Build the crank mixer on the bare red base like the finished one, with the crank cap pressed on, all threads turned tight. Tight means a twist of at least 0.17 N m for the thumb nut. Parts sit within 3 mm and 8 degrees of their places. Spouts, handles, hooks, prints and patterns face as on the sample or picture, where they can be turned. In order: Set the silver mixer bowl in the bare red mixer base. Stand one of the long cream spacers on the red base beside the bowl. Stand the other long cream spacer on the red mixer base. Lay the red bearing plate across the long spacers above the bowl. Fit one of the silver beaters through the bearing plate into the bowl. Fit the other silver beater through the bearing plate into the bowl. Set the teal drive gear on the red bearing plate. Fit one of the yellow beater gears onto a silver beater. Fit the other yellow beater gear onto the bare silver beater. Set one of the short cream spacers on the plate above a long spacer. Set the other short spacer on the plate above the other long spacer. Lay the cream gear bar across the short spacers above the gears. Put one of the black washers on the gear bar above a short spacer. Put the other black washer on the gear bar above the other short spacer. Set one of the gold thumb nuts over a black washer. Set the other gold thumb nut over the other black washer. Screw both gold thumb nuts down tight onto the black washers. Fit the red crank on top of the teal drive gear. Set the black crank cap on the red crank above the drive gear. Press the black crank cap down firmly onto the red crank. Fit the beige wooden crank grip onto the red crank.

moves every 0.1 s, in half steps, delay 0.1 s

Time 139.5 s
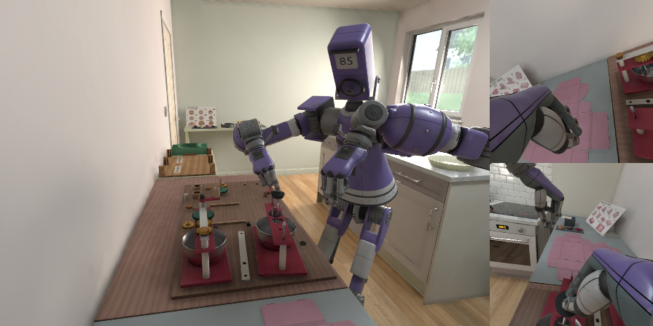C515 R527574447543590494494496400000t515539624i516556625m507545563r490543556e508558544 L555564402500600500576500565000t514459624i524450625m506450625r490459561e647533408

hold
hold
R500502500501502498500
R500506500
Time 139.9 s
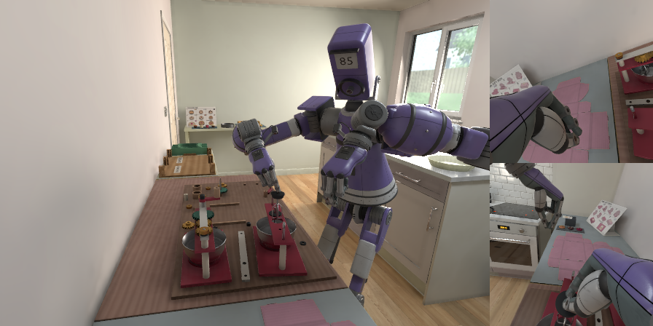C515 R527574447543590494494496400000t514539624i516556625m507545563r490543556e508558544 L555564402500600500576500565000t514459624i524450625m506450625r490459561e647533408

R500512500501502498500
R500520500
R500530500
R500538500
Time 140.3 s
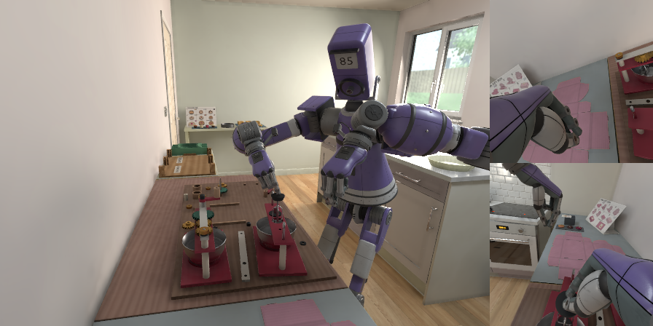C515 R527577447544590494493497400000t514539624i516556625m507545563r490543556e508560545 L555564402500600500576500565000t514459624i524450625m506450625r490459561e647533408

R500542500
R499542502t503514496
R500544500
R500542500
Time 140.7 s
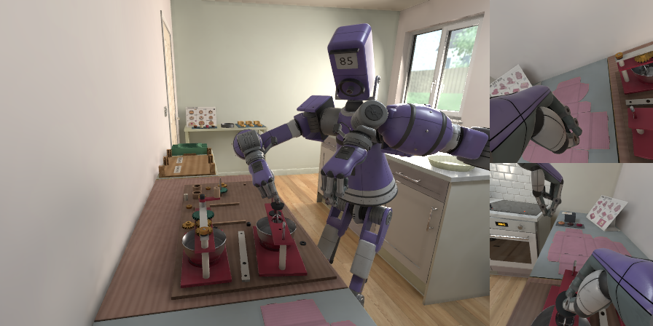C515 R527586448544590494492497400000t514539625i516556625m507545563r490543556e510564546 L555564402500600500576500565000t514459624i524450625m506450625r490459561e647533408

R502538501
R500532500
R500524500
R500518500
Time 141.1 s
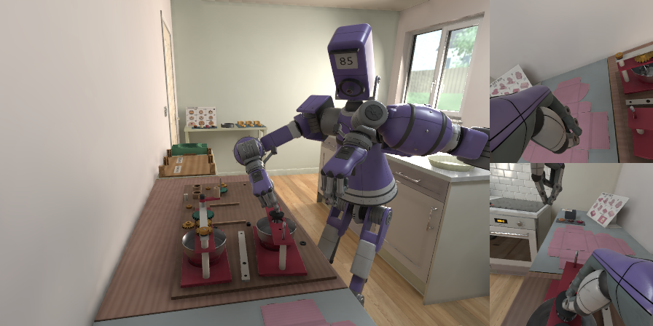C515 R527593448544590494493497400000t515539625i516556625m507545563r490543556e511568547 L555564402500600500576500565000t514459624i524450625m506450625r490459561e647533408

hold
hold
R500500500
hold
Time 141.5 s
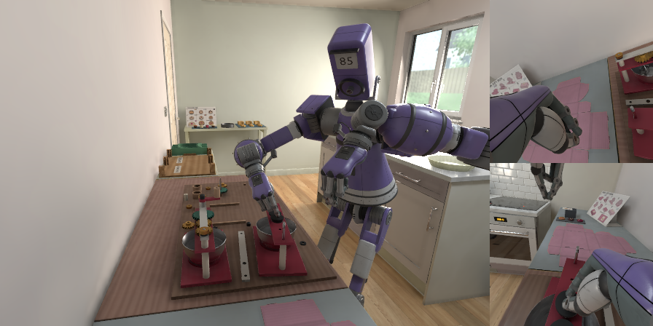C515 R527595448544590494493497400000t515539625i516556625m507545563r490543556e511568547 L555564402500600500576500565000t514459624i524450625m506450625r490459561e647533408

hold
R501504498503500499500
R501508498504498500500
R501510498503498499500
R500510500
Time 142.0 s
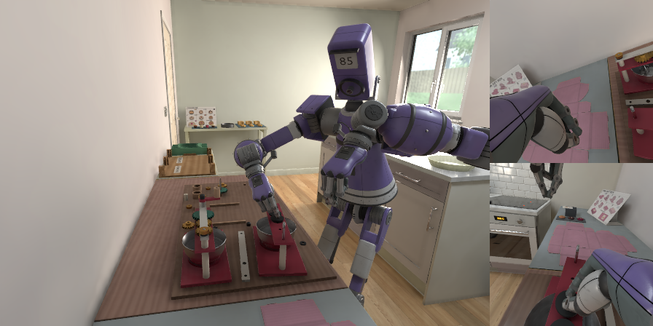C515 R527596447544590496493499400000t515539625i516556625m507545563r490543556e512568546 L555564402500600500576500565000t514459624i524450625m506450625r490459561e647533408

R500508500
hold
hold
Rt502511496i502490496
Rt501504499i501497499
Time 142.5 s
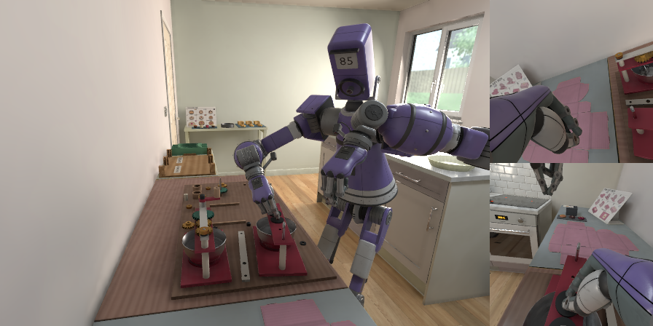C515 R527597447544590496493499400000t515539625i516556625m507545563r490543556e512569546 L555564402500600500576500565000t514459624i524450625m506450625r490459561e647533408

Rt500499500i500501500
Rt500499500
Rt500498500i500501500
Rt500498500i500502500
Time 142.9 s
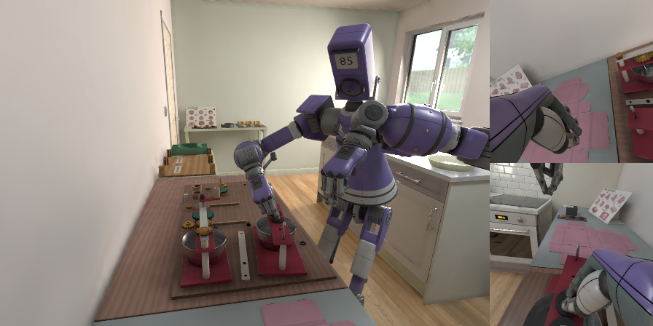C515 R527597447544590496493499400000t515537625i516558626m507545563r490543556e512569546 L555564402500600500576500565000t514459624i524450625m506450625r490459561e647533408

Rt500493500i499506500m500500502r500499502
Rt500490499i499507500m500501504r500499505
Rt500491499i499504500m500500505r500499505
Rt500496500m500498507r500499506
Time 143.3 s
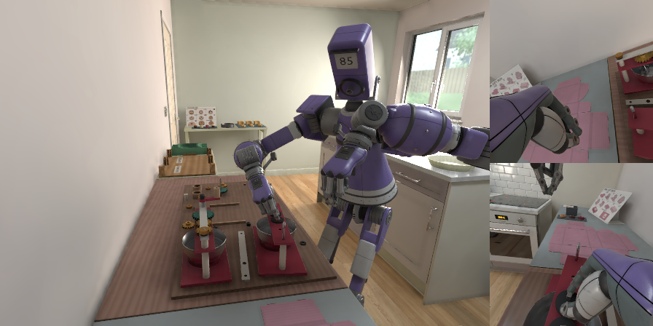C515 R527597447544590496493499400010t515529625i515564626m507546566r490542559e512569546 L555564402500600500576500565000t514459624i524450625m506450625r490459561e647533408

Rt500501500r500499505
Rm500499504r500499504
hold
Rm500500502
Rr500500501
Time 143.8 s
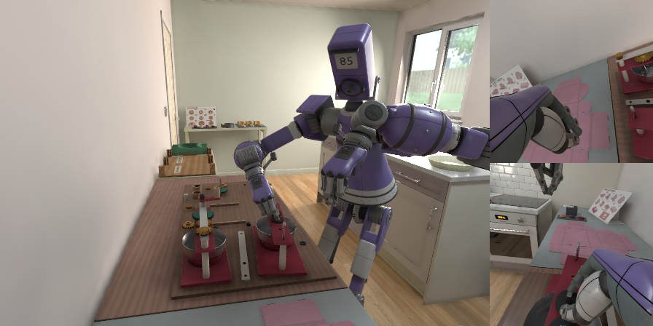C515 R527597447544590496493499400010t515529624i515564626m507543573r490540566e512569546 L555564402500600500576500565000t514459624i524450625m506450625r490459561e647533408

R500496500
R500480500
R500460500e490476497
R500446500
R500442500
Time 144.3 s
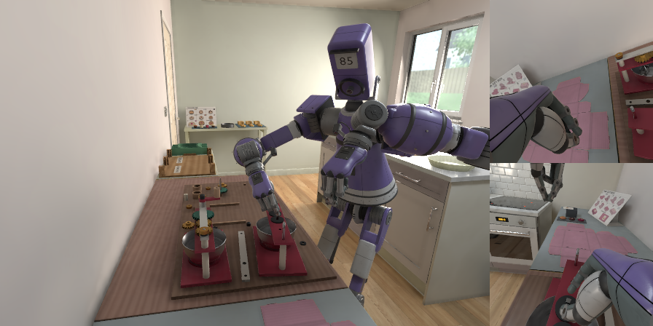C515 R527590447544590496493499400010t515529624i515564626m507543574r490540566e510565546 L555564402500600500576500565000t514459624i524450625m506450625r490459561e647533408

R500446500
R500454500
R500474500
hold
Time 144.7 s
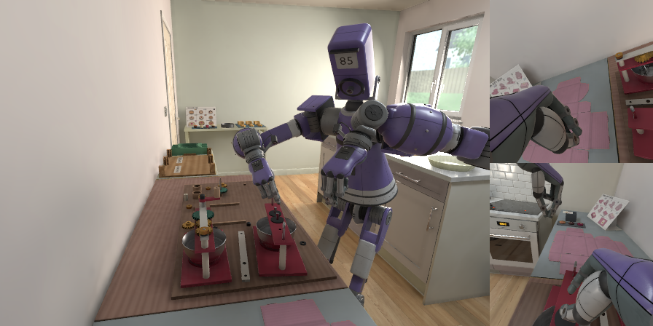C515 R527582447544590496493499400010t515529624i515564626m507543574r490540566e509562545 L555564402500600500576500565000t514459624i524450625m506450625r490459561e647533408

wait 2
Rt500499500i500502500m499500501
Rt500491502i500512502m499501512
Rt499476502i502526502m498515535
Rt500466499i505533499m499537546
